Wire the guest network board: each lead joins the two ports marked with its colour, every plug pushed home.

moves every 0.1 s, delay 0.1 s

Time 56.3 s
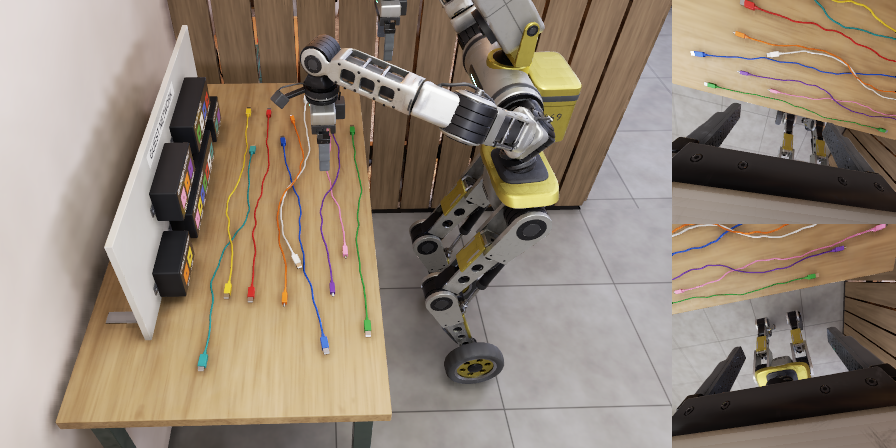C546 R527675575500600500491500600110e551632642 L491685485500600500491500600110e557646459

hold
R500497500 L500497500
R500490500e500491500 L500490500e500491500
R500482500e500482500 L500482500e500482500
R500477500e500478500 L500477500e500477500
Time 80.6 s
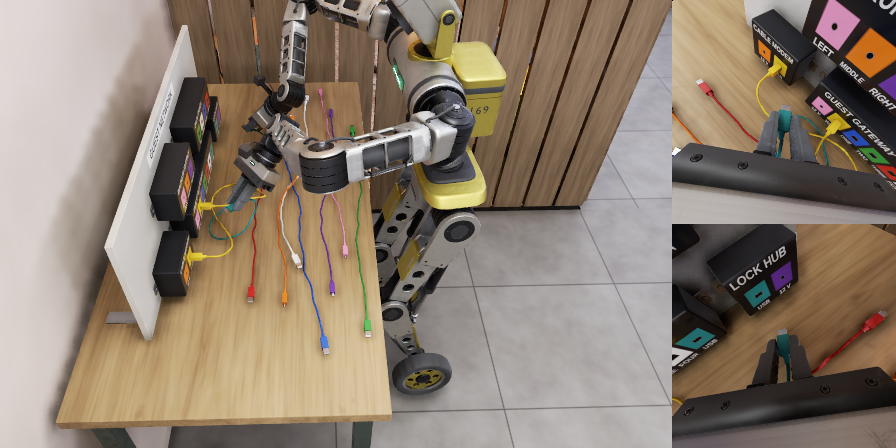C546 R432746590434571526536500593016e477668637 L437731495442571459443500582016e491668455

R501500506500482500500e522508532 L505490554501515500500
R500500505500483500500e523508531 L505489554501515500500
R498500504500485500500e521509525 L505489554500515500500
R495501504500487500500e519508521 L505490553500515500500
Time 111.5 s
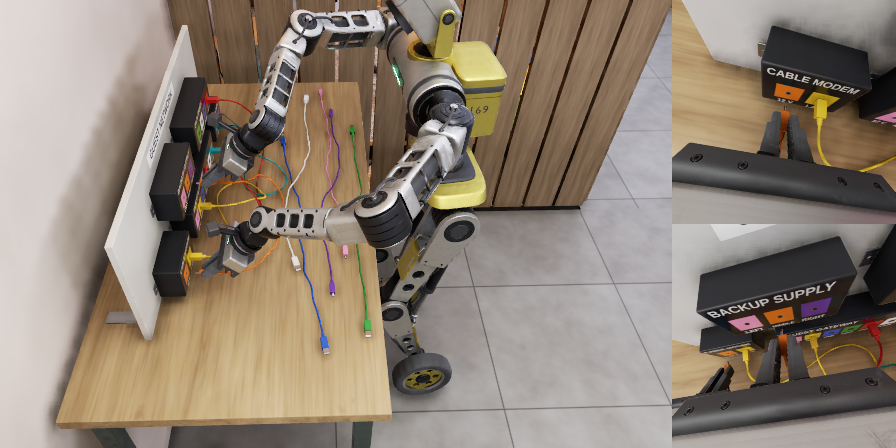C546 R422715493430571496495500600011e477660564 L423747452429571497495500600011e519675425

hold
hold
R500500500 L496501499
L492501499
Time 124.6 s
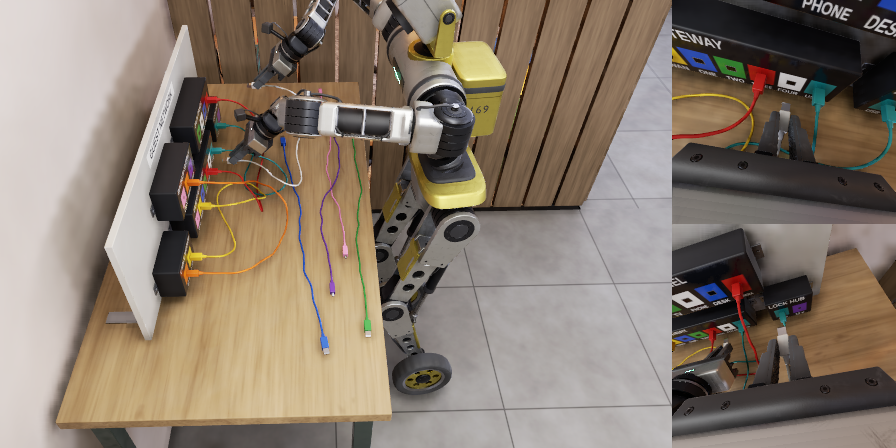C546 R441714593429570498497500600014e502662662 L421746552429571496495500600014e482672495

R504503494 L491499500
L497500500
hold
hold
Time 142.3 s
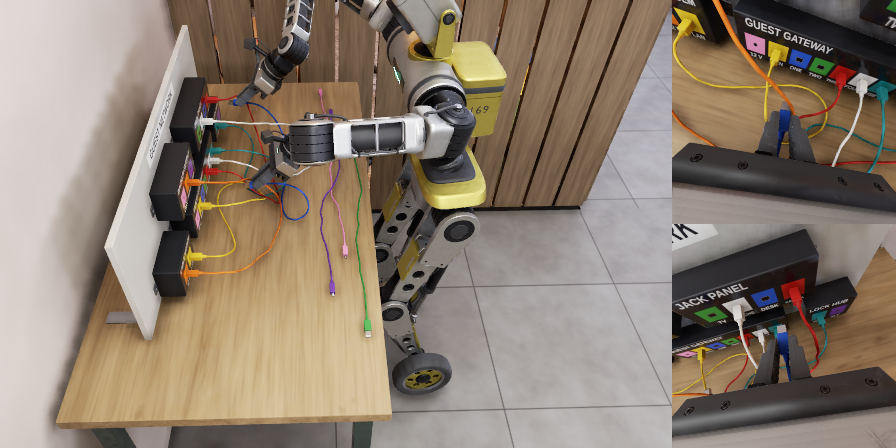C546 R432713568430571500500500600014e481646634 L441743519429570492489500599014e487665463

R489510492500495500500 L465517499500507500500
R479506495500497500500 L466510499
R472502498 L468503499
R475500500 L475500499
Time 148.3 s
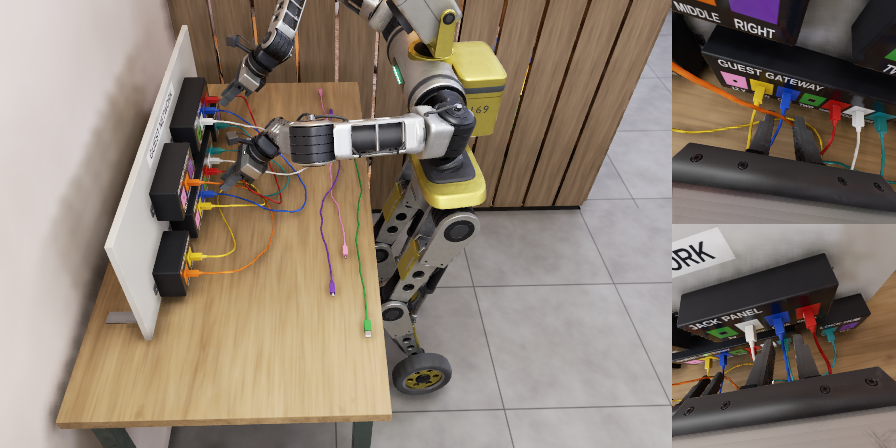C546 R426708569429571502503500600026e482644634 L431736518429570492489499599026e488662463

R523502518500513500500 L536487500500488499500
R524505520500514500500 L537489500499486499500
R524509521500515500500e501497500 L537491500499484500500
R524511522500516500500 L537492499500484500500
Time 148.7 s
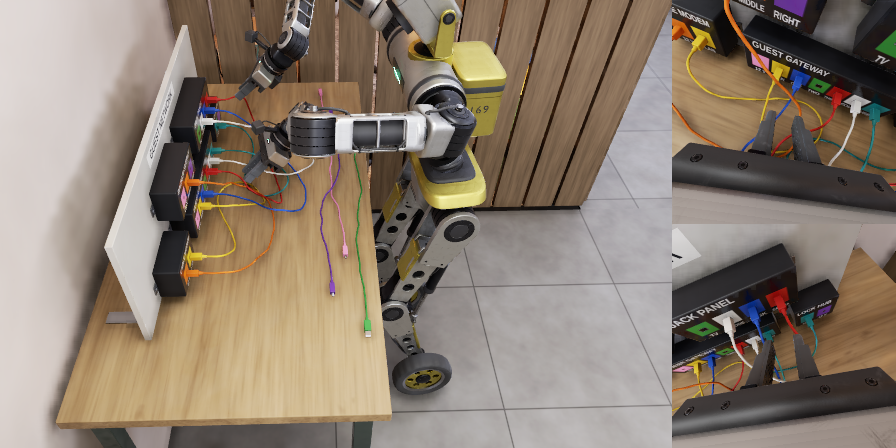C546 R436710578431571516523501597026e483644635 L447731518433570478469500595023e487659467

R524512523501517500500 L537495497500483500500
R525514524501517499500 L535498495500482500500
R526516524500517499500 L533501491500481500500e496504515
R526517523500518500500 L530504485500481499500e498499512
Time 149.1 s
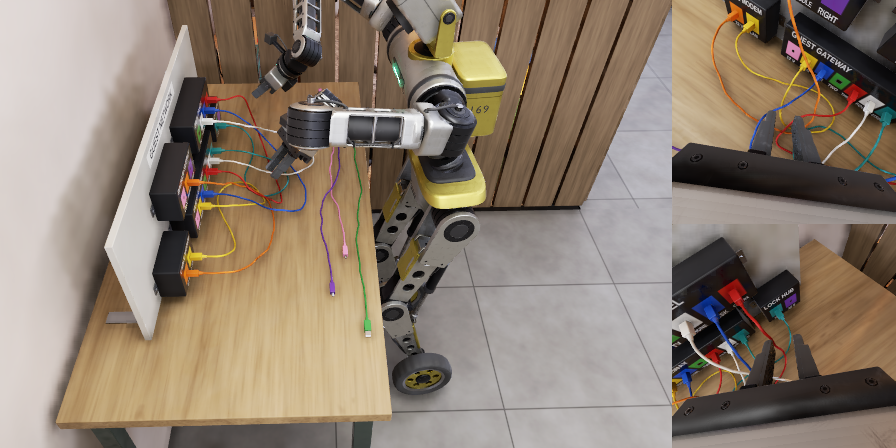C546 R445715587437571531544500590026e482645635 L460730517439570463448499585023e485660473

R526518522500519500500 L527506479500481500500e500490510
R527519521500519500500 L525508473500481500500e502488507
R528520522500519500500 L524510468499481500500e501496495
R528520521500518500500 L522511464500480499500e502506485
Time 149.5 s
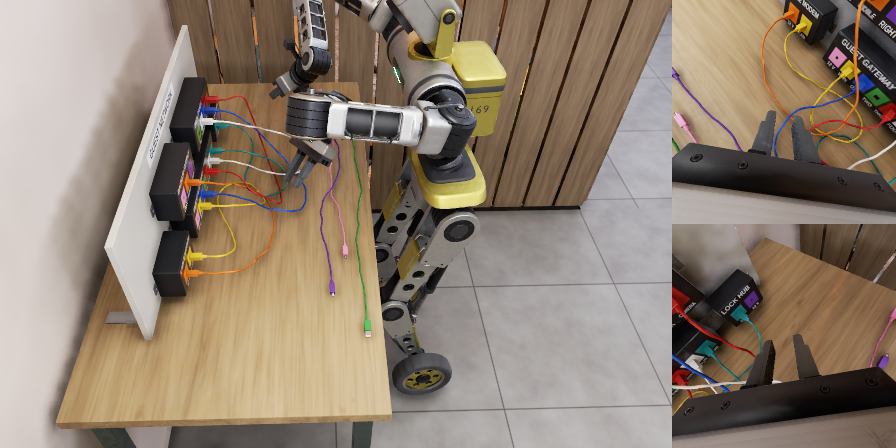C546 R459724598449571549570501572026e479650634 L473733505454570446424499565023e485657475

R527520519500518499500 L521512461500480499500
R528520519501519499500 L520512459500481500500
R528519519501519500500 L519511458500481500500
R528518519500518500500 L518511458500481500500
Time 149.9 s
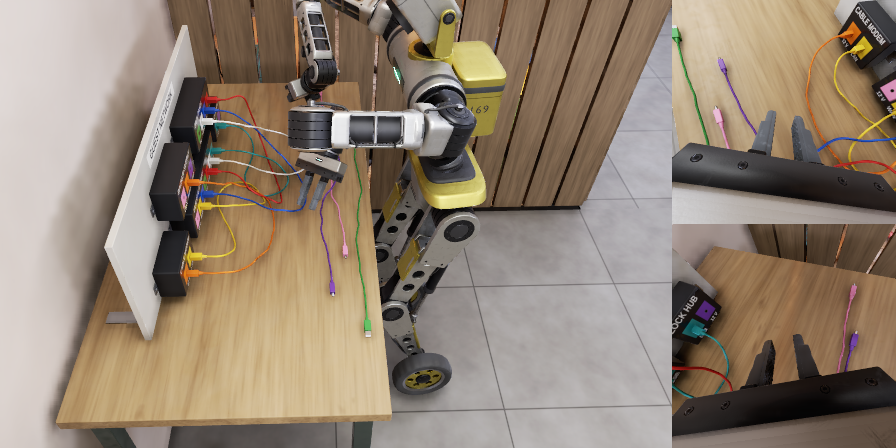C546 R469732606463571560585500553026e477658634 L481738490469571436410500543023e488661463

R527518519500517500500 L517511458500482500500
R526517518500516500500 L517510460500483500500
R525516516500516500500 L516509462500484500500
R524514515500515500500e504512509 L515508465500485499500
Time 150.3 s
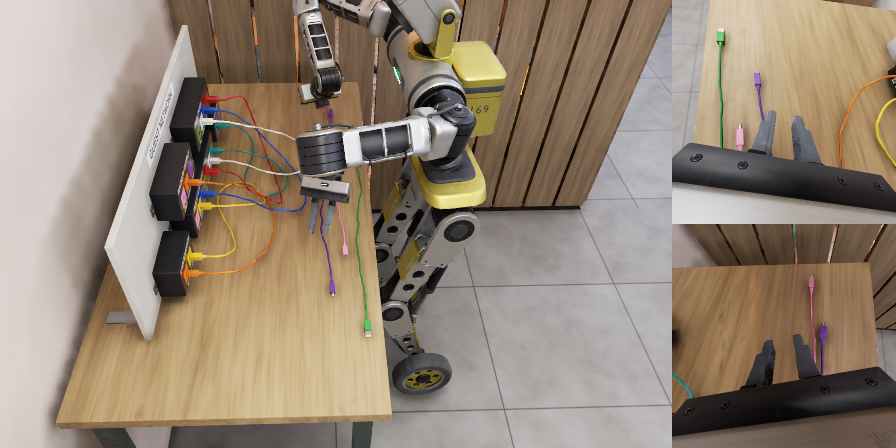C546 R482740615481570568596500527026e478665638 L490743470489571430401499515023e495663449

R521512514500513500500e505508509 L513507469500486499500e519507472
R518511512500511500500 L512505473500488500500e519507475
R514509510500509500500 L510504479499491500500
R510506507500506500500 L507503485499493500500
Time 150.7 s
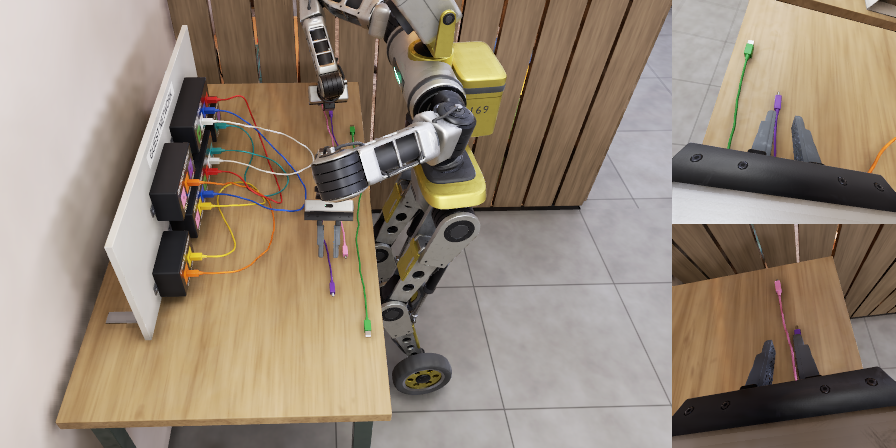C546 R489744620492570571599500511026e480669641 L495745459501571429400500498023e502665438

R505503504500503499500 L503502492
R502501501 L501500497
hold
hold
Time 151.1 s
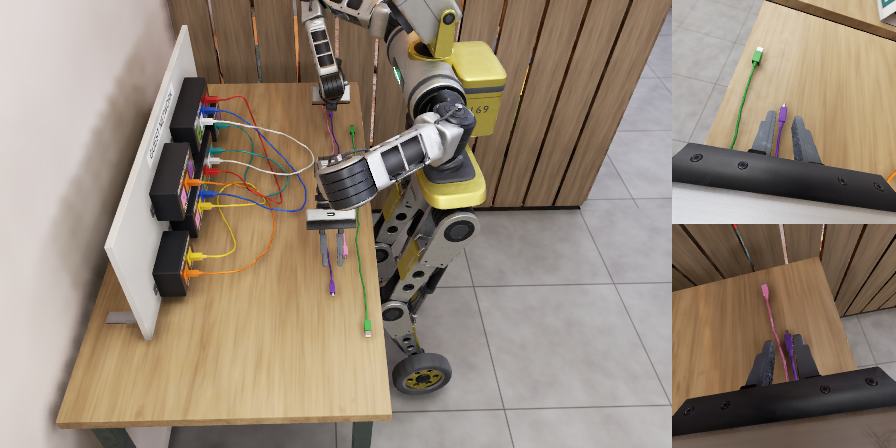C546 R491746621496570571600499507026e480670642 L497745456505570429400500493023e504665437

R500506502 L499507496
R501513505500501500500 L499514491
R502519508 L499520488
R502521509 L499522488
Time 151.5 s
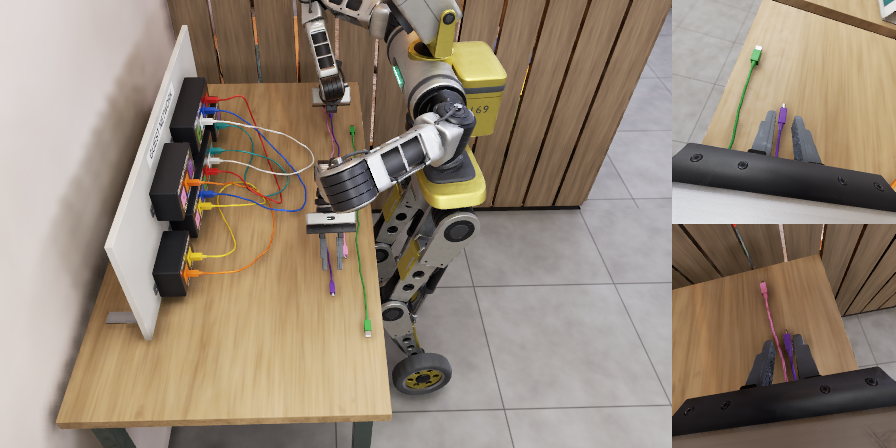C546 R492751623496570571600499506026e480672643 L496751453505570429400500493023e505668436

R501518507 L500520490e505514493
R500514505 L500515493e506515493
R500508502 L500509497e504511495
hold
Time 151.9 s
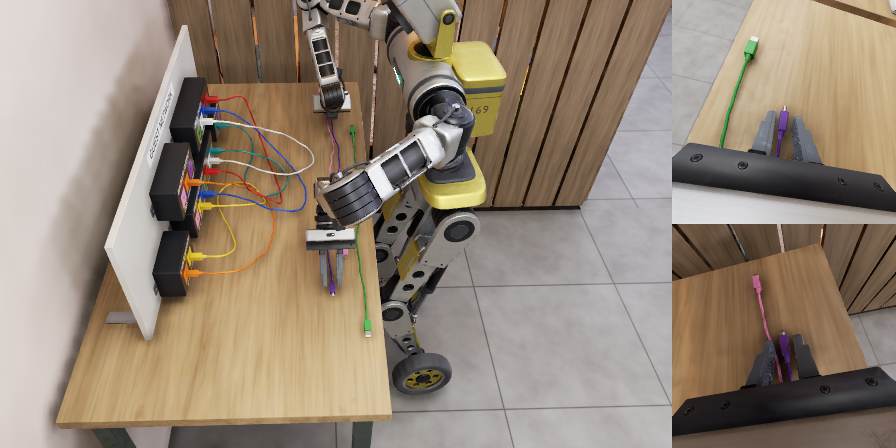C546 R492757625496570571600499506026e481676643 L496757450505570429400500493023e507674434

hold
R500500500499500501474 L500500500500500500477
hold
R500500500500500500500
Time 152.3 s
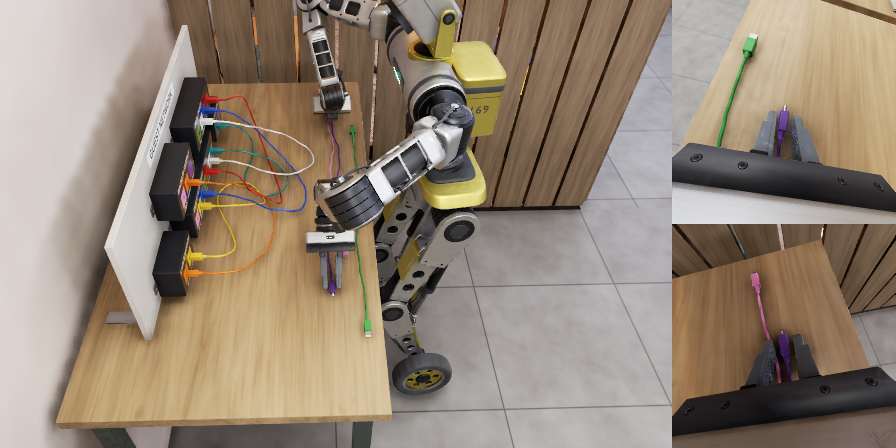C546 R492757625496571570600500506011e481676644 L496758450505570429400500493011e507674434

hold
R500499500 L500499500
R500495500 L500495500
R500490499 L500490501
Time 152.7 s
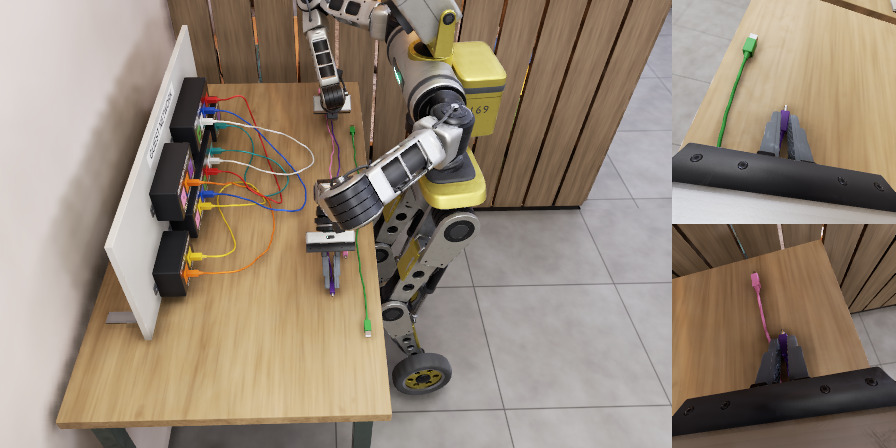C546 R492756625496571571600500506011e481675644 L496757450505570429400500493011e507674433

R500483497 L500483503
R500478496 L499477505
R495480496500497500500 L495477508500503500500
R490485495500494500500 L490480510500507500500
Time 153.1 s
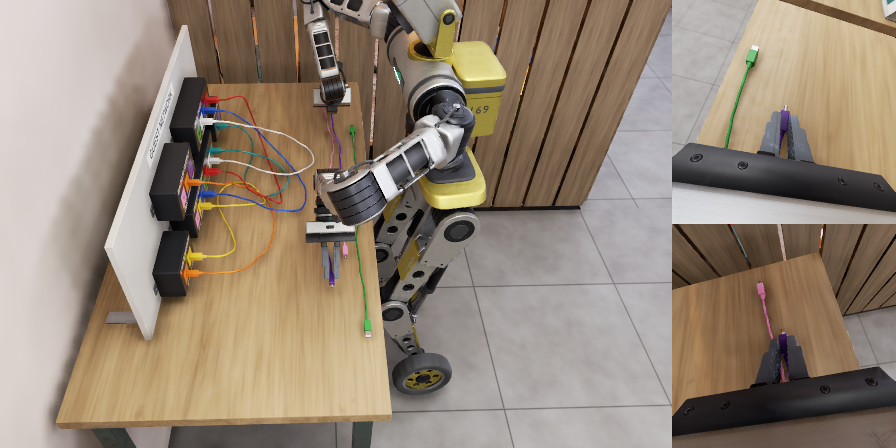C546 R491747624494571570600500509011e482671645 L495747452502571429400500497011e508669433

R484490495501490500500 L485483514500510500500
R481494495501487500500 L482485517500513500500
R478498494500485500500 L479486519500515500500
R476500493500484500500e495490493 L478486520500517500500
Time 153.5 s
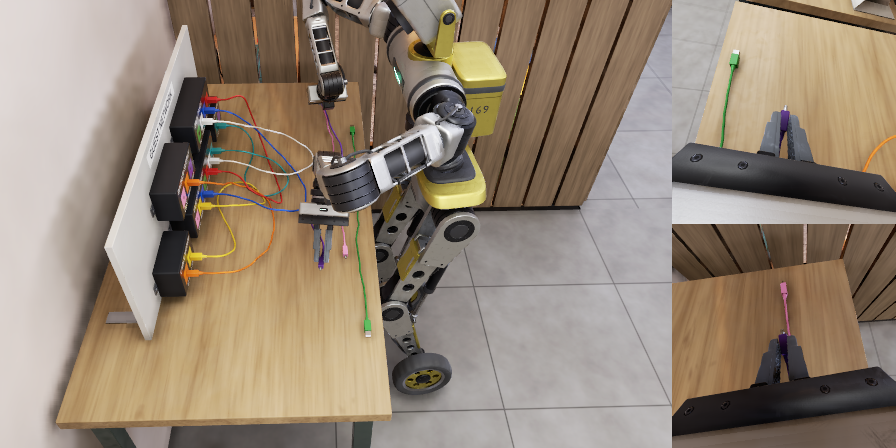C546 R483745621482571569597500526011e481667643 L488741459490571430401500514011e504665437

R474501493500483500500 L476486522500518500500
R473502492500482500500 L476487523500518500500
R473502492499482500500e504502505 L476486524500518500500
R473501492499481500500e509507513 L477485524500519500500
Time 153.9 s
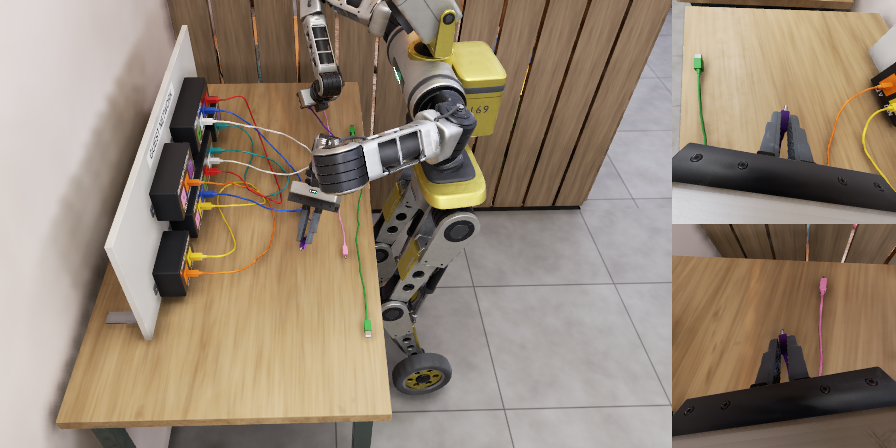C546 R470746617463571560585500553011e480665642 L476734470470571436410500543011e500659443

R473500492500481500500e511511516 L478484524500520500500
R474500491500481500500e512512516 L478483524500520500500
R474499492500481500500e514508518 L479482524501519500500
R475498492499481500500e517509518 L480482524501519500500
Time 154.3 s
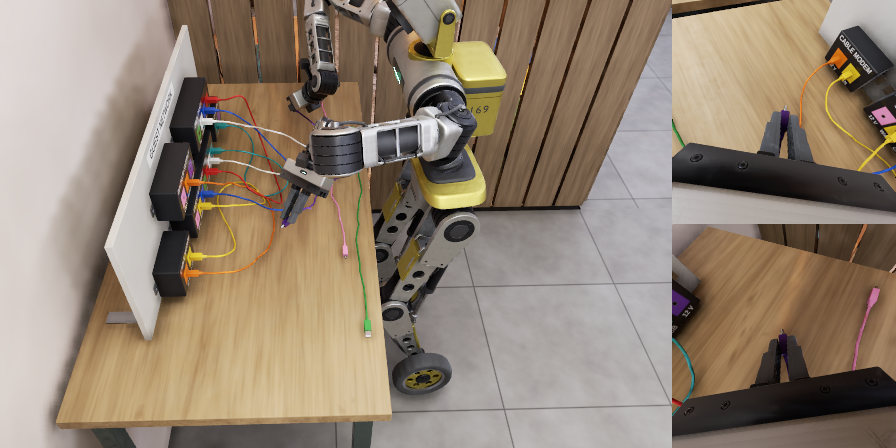C546 R460746614449571549569499572011e485669649 L468728479454571446424500565011e499653446

R476497492499481500500e519509519 L480482524500519501500
R477497494500481500500e520509518 L480482524500519501500
R476497495500481500500e522509519 L479483524500519500500
R477498495500481500500e521506517 L479485523500519500500
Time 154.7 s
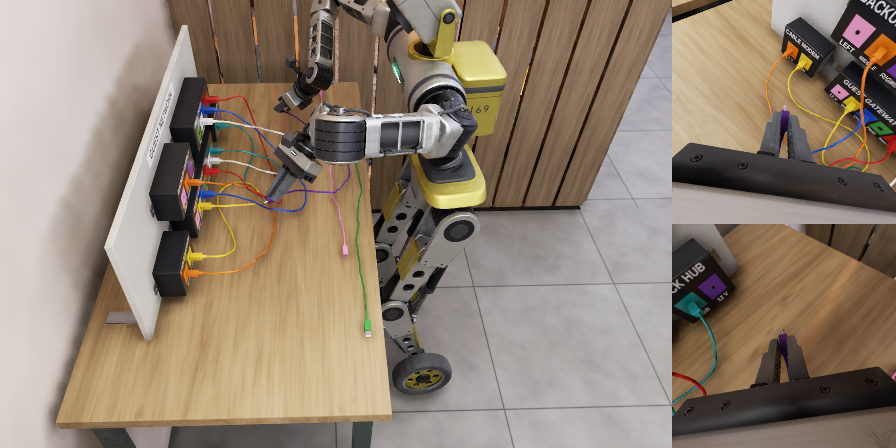C546 R450744611438571533546500589011e494673657 L459720489441571461445500584011e501648447

R478498495499481500500e519504514 L479486523500519500500
R479499494499482500500e517503512 L478488522500519500500
R479500495500483500500e514502509 L476491521500518500500
R479501496500483499500e511502506 L475494520500517500500
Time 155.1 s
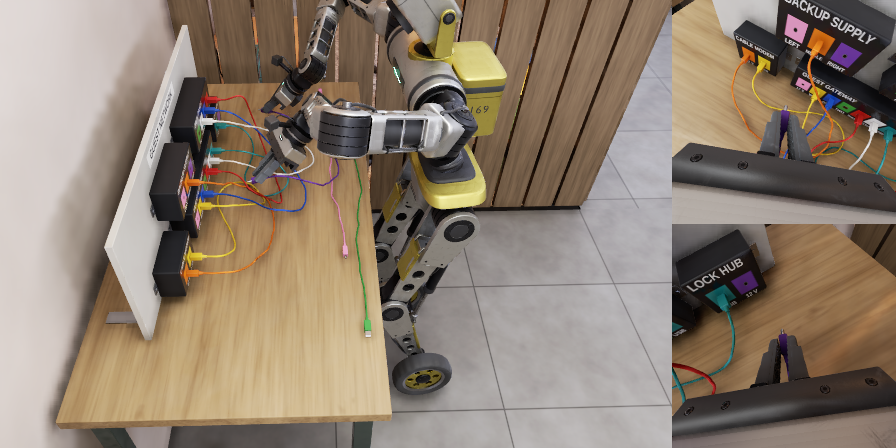C546 R440744609432571515521500598011e501674662 L449715499432571479471501596011e502646447

R479502495500484500500e509503504 L474497518501516500500
R479504496500486501500e503503502 L472500515501514500500e498501501
R477505496500489501500e498502499 L470502511500511500500
R475505497500492501500e492501495 L470503507500508500500
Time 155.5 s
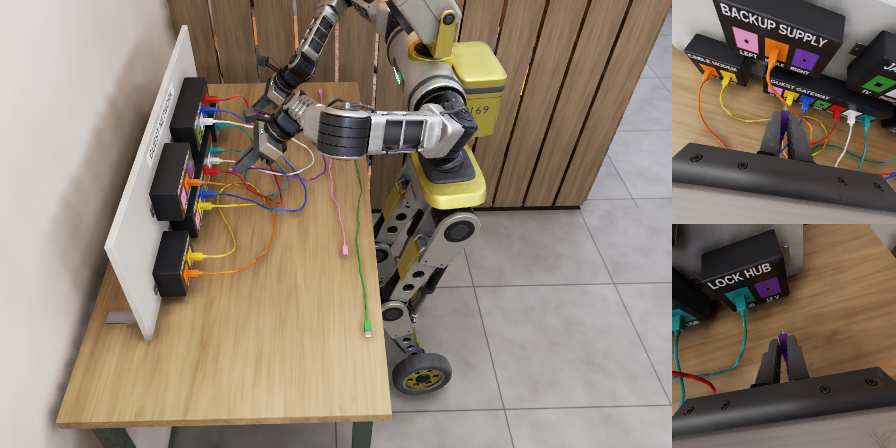C546 R429746607430571499498500600011e502675663 L435715506430571495493500600011e501646448

R472504497500495500500e487500492 L469503503500505500500
R470501498e484498490 L469500500
R475500499e486497491 L475500499
R483499499e490498493 L483499500
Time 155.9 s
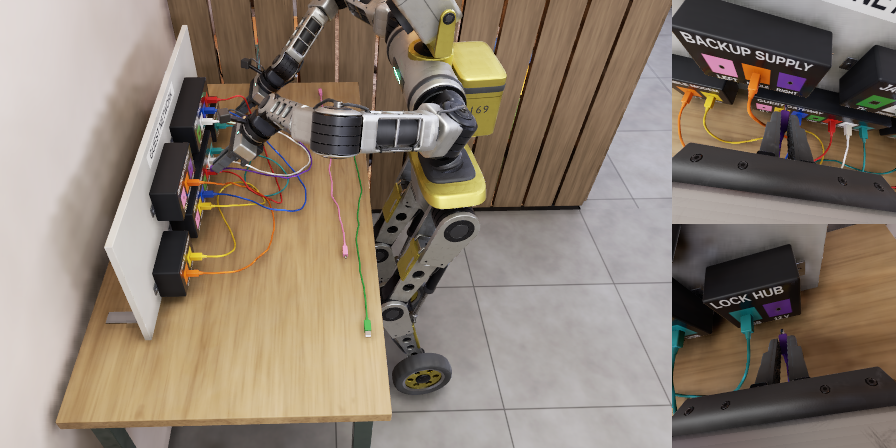C546 R419746606430571497495500600011e496675659 L424715506430571497496500600011e498648451

R492499500e495500496 L491499500
Re498499499
hold
R500500500
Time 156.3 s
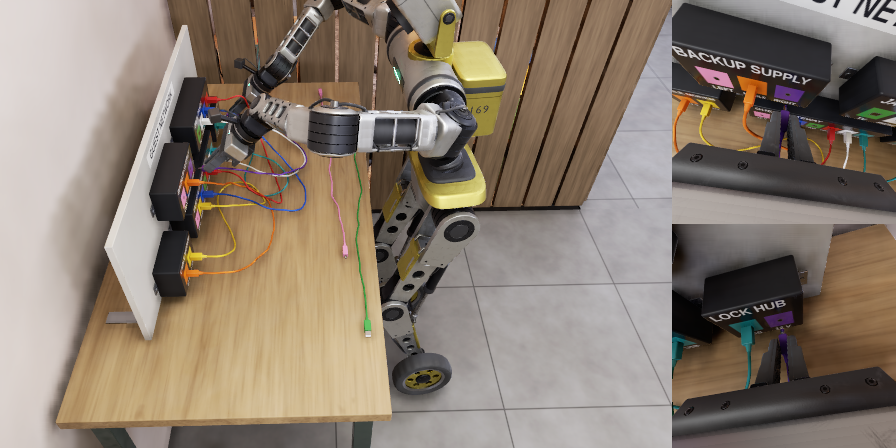C546 R417746606430571497495500600011e495674658 L421715506429571497496500600011e497649452

hold
hold
R496500500
R493500499499500501500
R492500499
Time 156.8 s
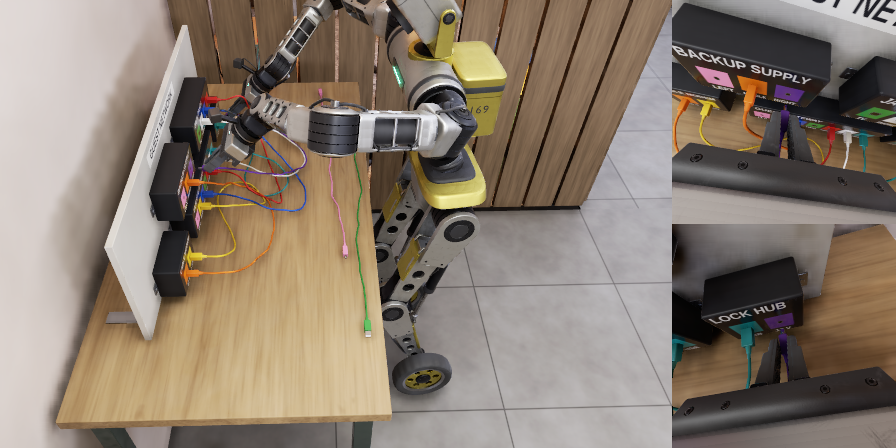C546 R415746606429571497495500600011e494675657 L421715506429571497496500600011e497649452

R493500500500500500500
R493500499
R493500500
R493500500 L496500500
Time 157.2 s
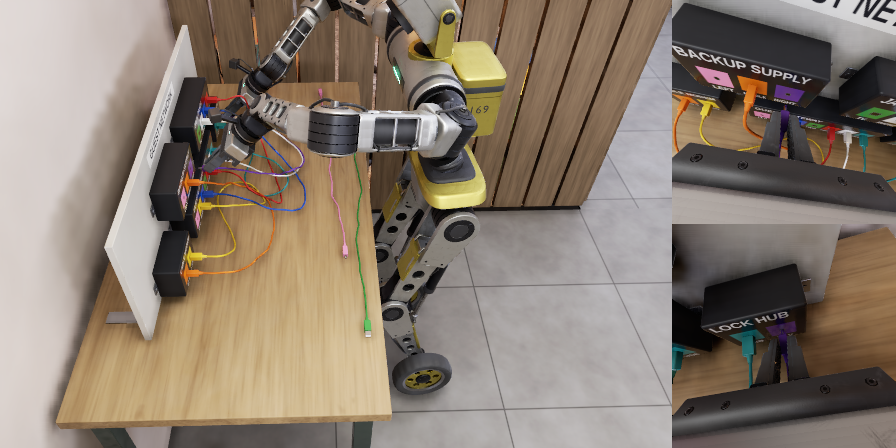C546 R413746605430571497495500600011e493674656 L421715506429571497496500600011e497649452

R490499500500500502500 L491501500
R488500500 L489502500
R488500499 L492501500
R489500500500500502500 L493500500
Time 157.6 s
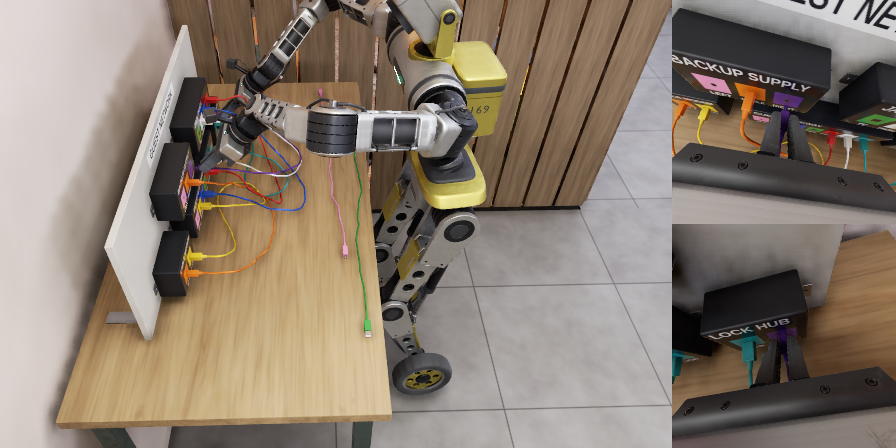C546 R411746605429571497496500600011e492674655 L418715506429571497496500600011e496649453

R487500500 L491501500
R486500500 L490501499501499501500
L490501499
R490500500 L489501498500500501500
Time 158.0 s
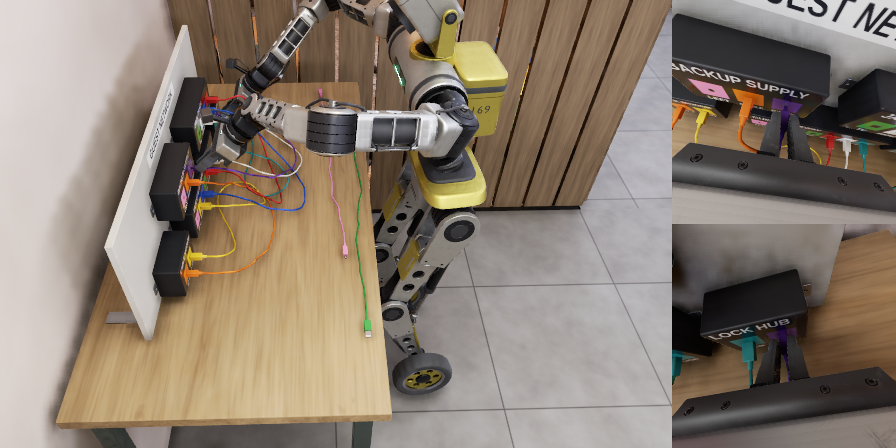C546 R411746605430571497496500600011e491674655 L416715506429571497495499600011e495650454

R494500500500500502500 L486500498
R496500500500500501500 L487500498499500502500
R497500500 L488499498
R497500499
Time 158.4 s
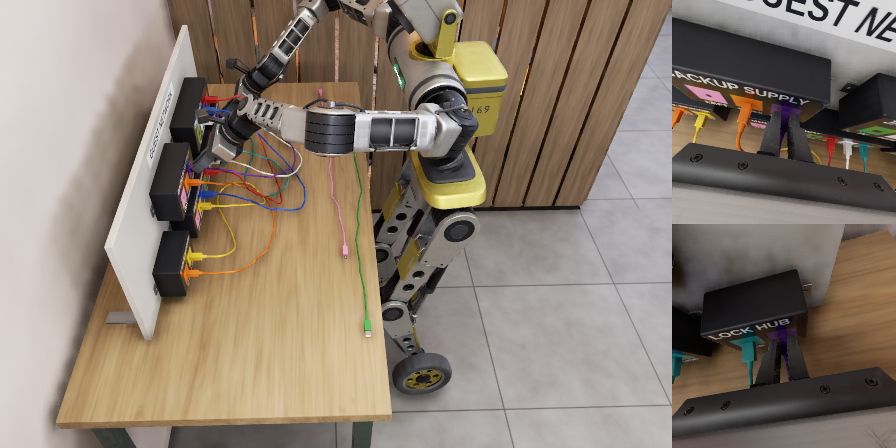C546 R411746605430571497496500600011e491675655 L415715505429571497496500600011e495650455

L488500497500499503500
L492500498500499502500
L496500498
L498500499500499501500
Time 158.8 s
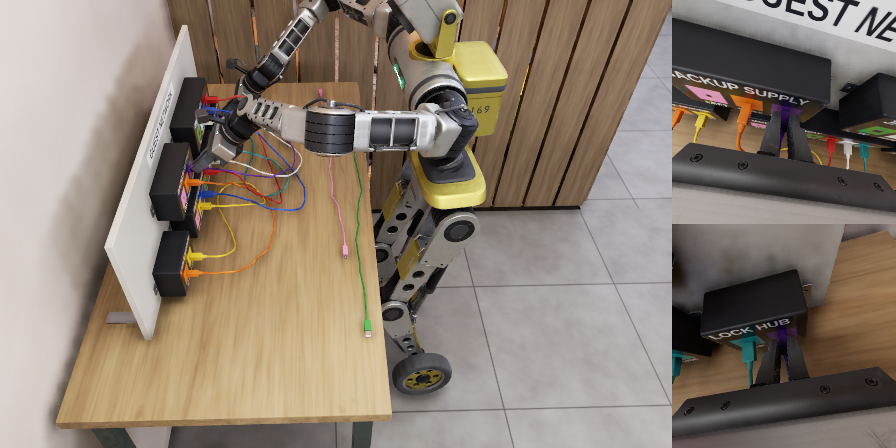C546 R411746605429571497496500600011e492675655 L415715505429571497496500600011e495650454

L499500500
L499500500
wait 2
R500500500500500500500
hold
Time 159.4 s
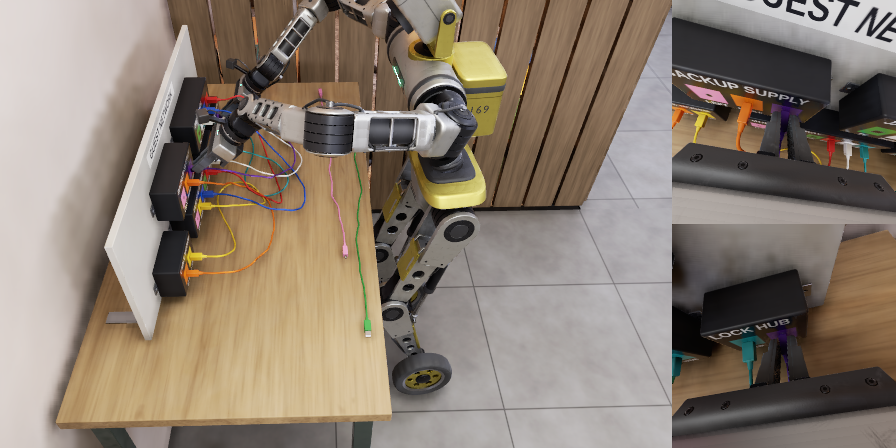C546 R411746605430571497496500600011e492675655 L415715505429570496495500600011e495650454

hold
L500500499500500500500
R500501500500500500512 L500500499500500500512
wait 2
R500500500
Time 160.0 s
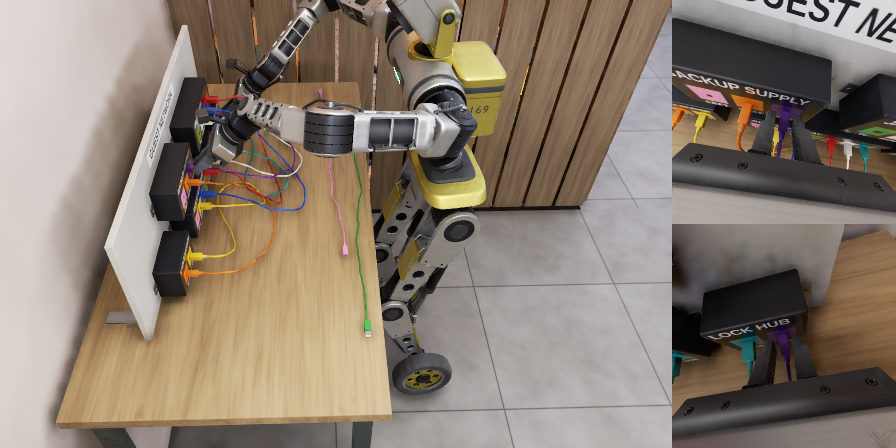C546 R411746605430571497496500600023e492675655 L414715505429570496495500600023e495650454

hold
R499500500
R500498500 L502499500
R503496500 L505496500
R509492500499500501500 L510492501
R517487500 L517487501
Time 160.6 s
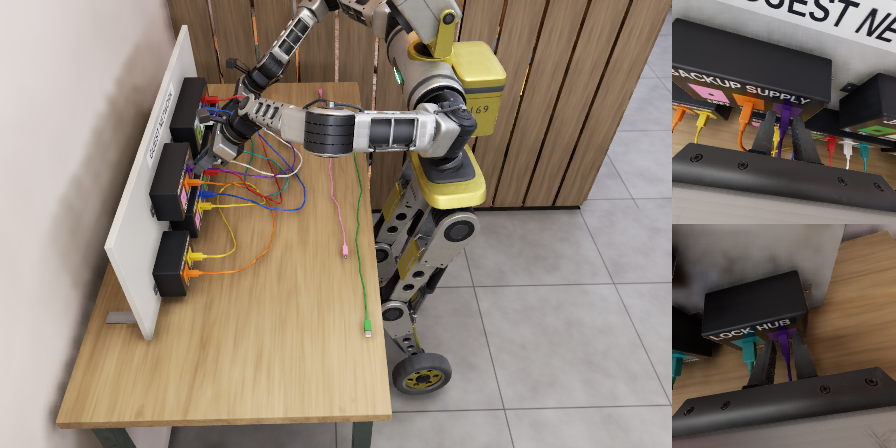C546 R412745605429571497496500600023e493674657 L416714505429570496495500600023e496649453

R522484501500501500500 L522485500500499500500
R525484502500503500500 L525488498500496500500
R526486502500506500500 L525494496500492500500
R527489503500509500500 L526499494500489500500
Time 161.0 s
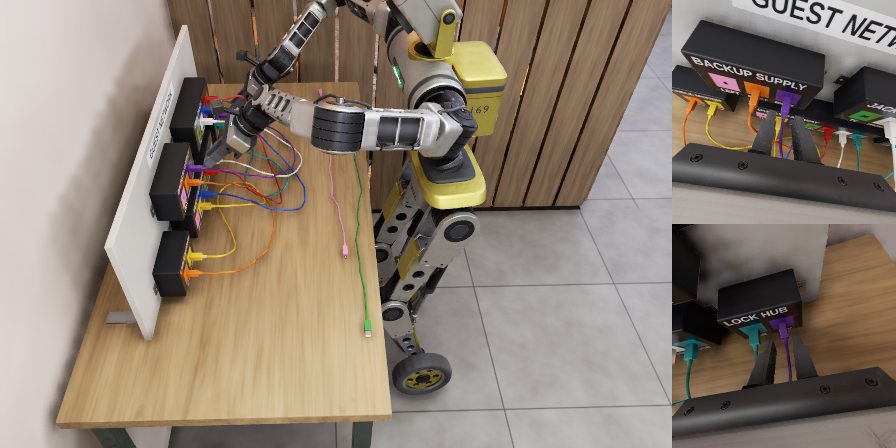C546 R422739606429570499499501600023e500673662 L426709505429570494491500600023e500645450

R528490503500511500500 L527504493500487500500
R529493503500513500500 L528507492500486500500
R529495503500515499500 L529510492500484500500
R529497503500516499500e493498496 L530513491500482499500e494498512
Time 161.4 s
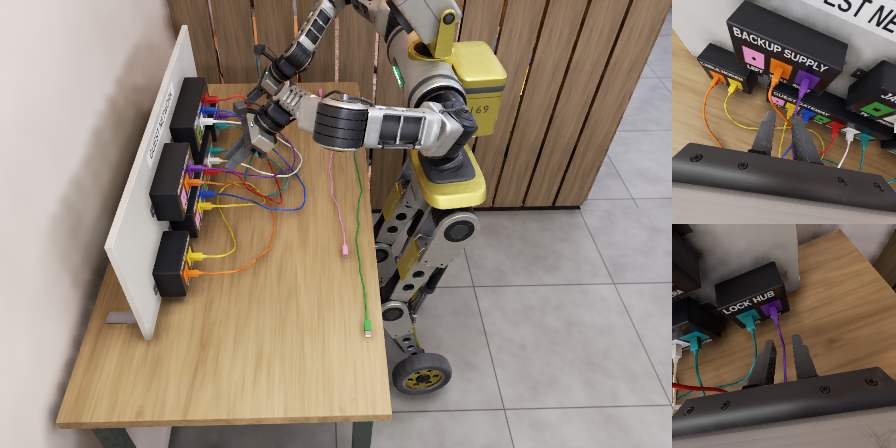C546 R436734608430571513520501598023e502673663 L439711502432570478468500595023e499644452

R530498502500517500500 L530515491500481499500
R530500503501518500500 L531517491500481500500
R530501504501519499500 L531519492500481500500
R530503504501519499500 L531520492500481499500
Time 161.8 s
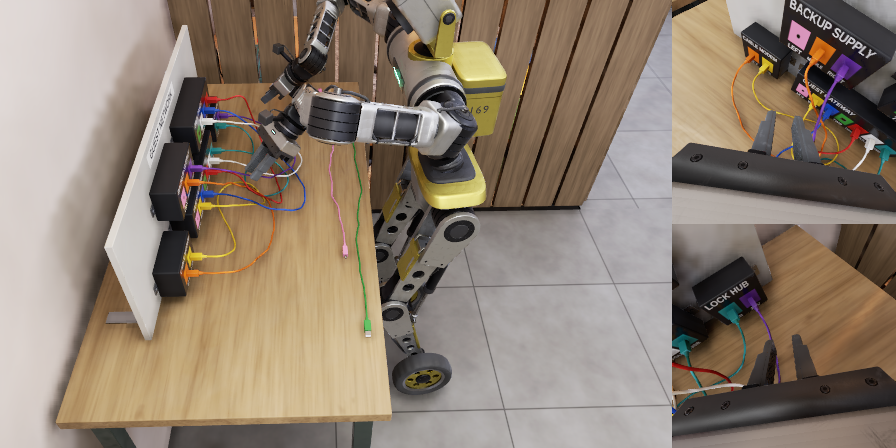C546 R449734609437571532545500589023e497674659 L453718498441570460443500582023e495646457

R528504505500519500500 L531520492500481499500
R527506507500519500500 L532520491500481500500
R526507511501520499500 L533520490500480500500
R524508516501519499500 L533520490500480500500
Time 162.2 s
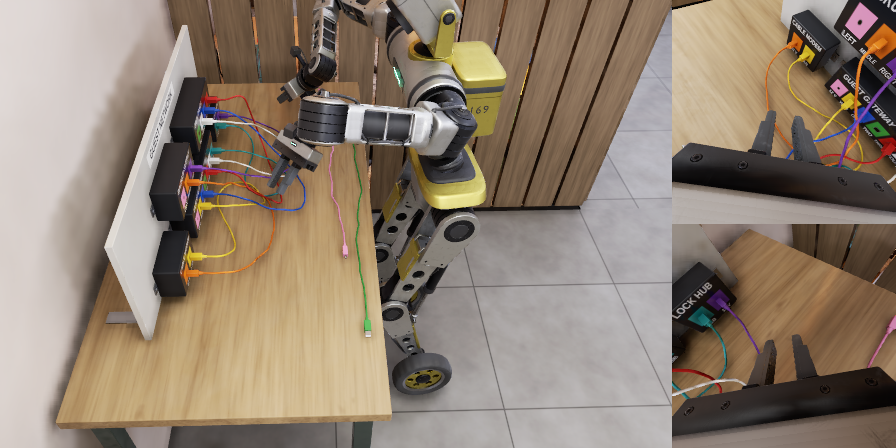C546 R459736612447571546566500576023e491677655 L465726495453570447424500566023e491652462

R522509521500519500500 L533520490500481500500
R522510527500518500500 L534519490500481499500e494511510
R521509532500517500500 L534518490500481499500e495505512
R520509536500517500500 L533517491500481500500e495509508
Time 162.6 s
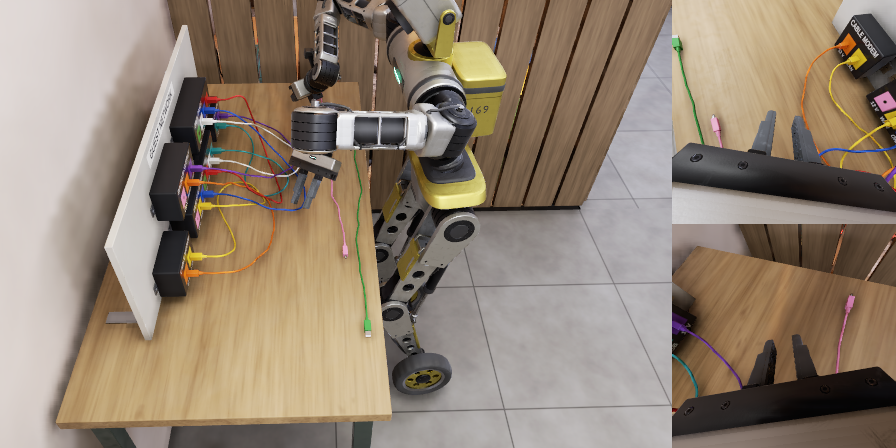C546 R469740622462571560584499555023e497679659 L480734490471571435409500541023e488657466

R519509536500516500500 L532517491500481500500
R517508536500515500500 L531516491500482500500
R516507535500514500500 L529514492500483500500
R515507532500513500500 L527511493500485500500
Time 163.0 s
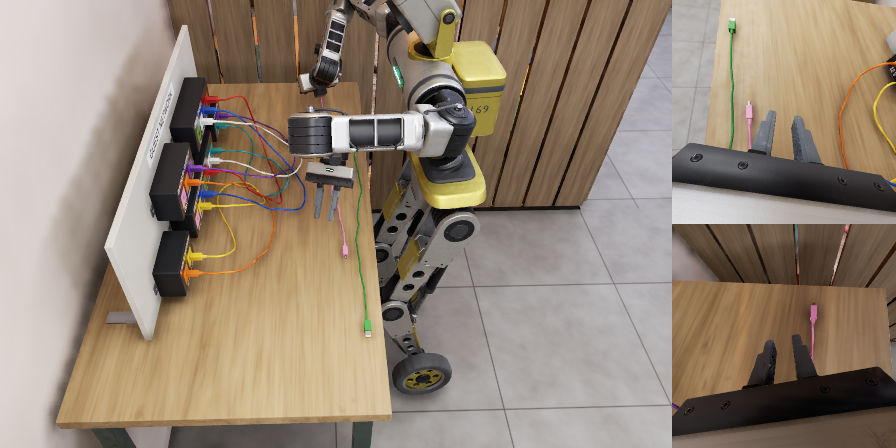C546 R477743638477571567594500533023e510679667 L494741487489570430401500515023e486664466

R512506528500511500500 L523510494501488500500
R509504522500508500500 L518508496501490500500
R507502515500506500500 L513505497500493500500
R503501507
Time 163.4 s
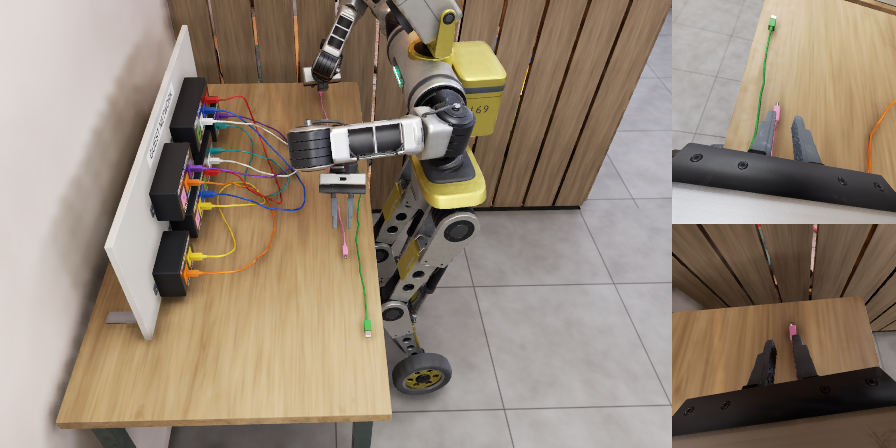C546 R481746649487571569598500519023e519678670 L503745485501571429400499497023e486669464

L501501500500499499500
hold
R500500500 L500500500
R500502502 L500503498
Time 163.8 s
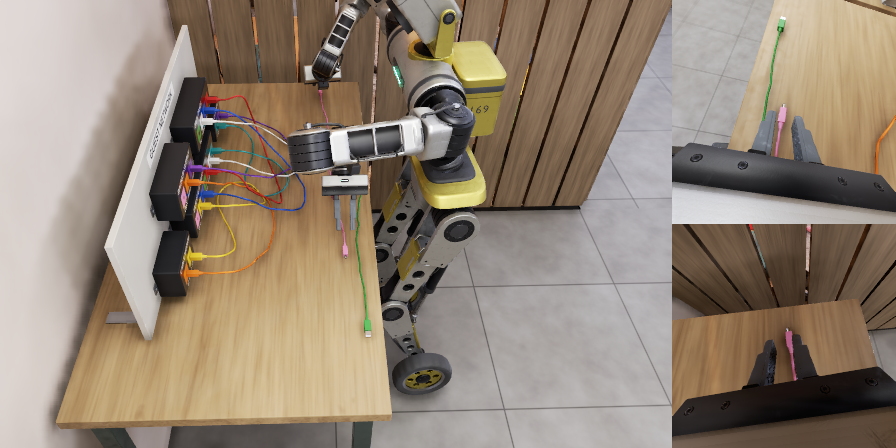C546 R482746650488571570599500517023e519678670 L504746485503571429400500496023e486669464

R501509505500502500500 L500509495500498500500
R502516508500503500500 L499515492500497500500
R502521510500503500500 L499521489500497500500
R501521510500503500500 L500522489500497500500
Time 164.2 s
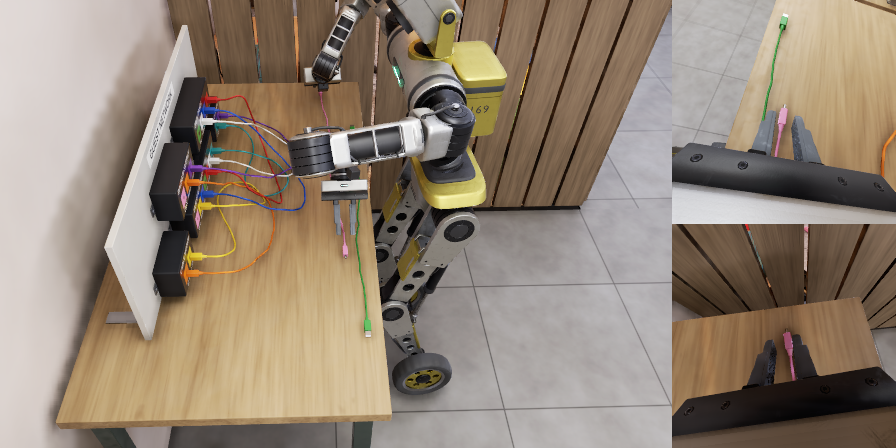C546 R482751653490571570599500514023e519679670 L504750482505571429400500493023e487673462

R500518508 L500519492
R500513505 L500513495
R500507502 L501506498
hold
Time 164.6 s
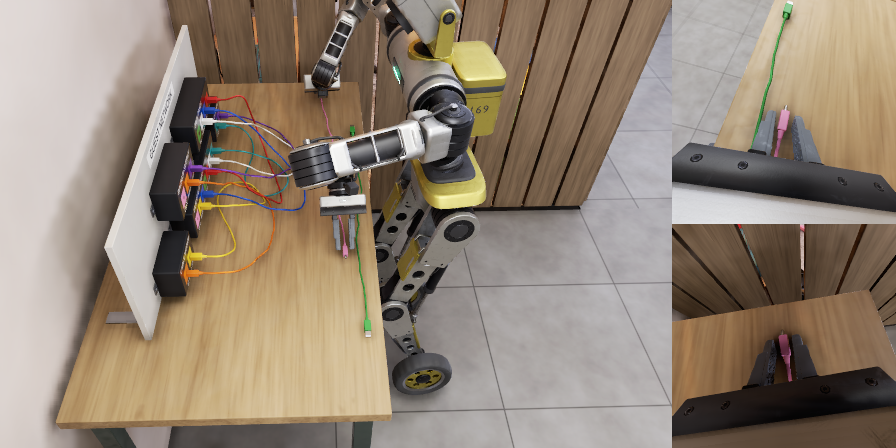C546 R482758656492571570599500512023e517680670 L504758479507571429400500491023e488676461

hold
R500500500500500500477 L500500500500500500477
hold
hold
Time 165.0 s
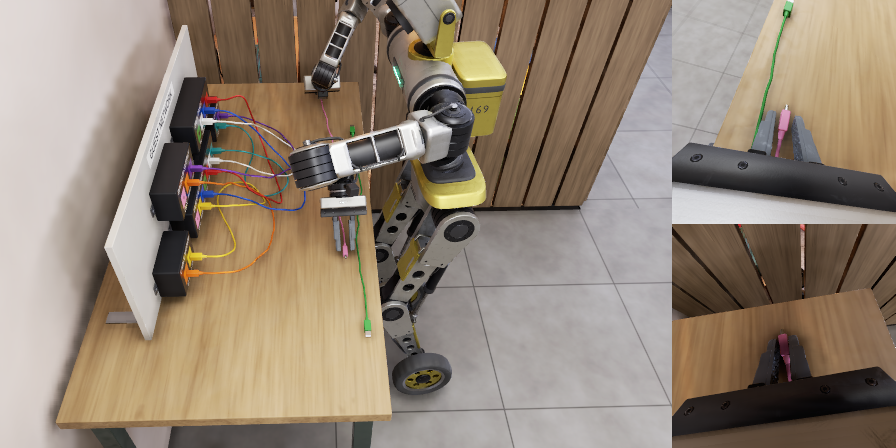C546 R482758656491571570599500512011e517680670 L504758479507571430400500491023e488676461

hold
hold
hold
R500498500 L500498500
